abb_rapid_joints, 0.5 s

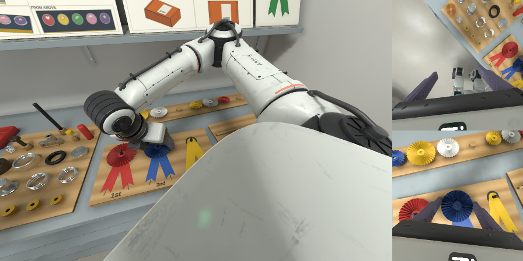R joints 104 36 -105 122 80 -99 143, 415 -209 37, 24 -37 -90, -85 -53 0, 98. L joints 132 44 -99 103 -55 103 -102, 382 198 248, 0 0 -100, 30 -95 0, 128. Torso joints 285. Base. Head -52 46. Camera 120 -63 416, 43 -55 -72, -78 -62 0
T_ROB_R: MoveAbsJ [104.0,35.6,-104.9,122.4,80.4,-98.8,142.8], vmax, fine, tool0;
T_ROB_R: g_MoveTo 98.3;
T_ROB_L: MoveAbsJ [132.3,44.3,-98.8,103.3,-55.4,103.2,-101.6], vmax, fine, tool0;
T_ROB_L: g_MoveTo 128.0;
Set_torso [285.3];
Set_base [0.0,0.0,0.0];
Set_head [-51.7,45.9];

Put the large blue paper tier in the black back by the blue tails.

T_ROB_R: g_MoveTo 111.9;
Set_base [-0.1,0.0,0.0];
Set_head [-51.6,45.8];
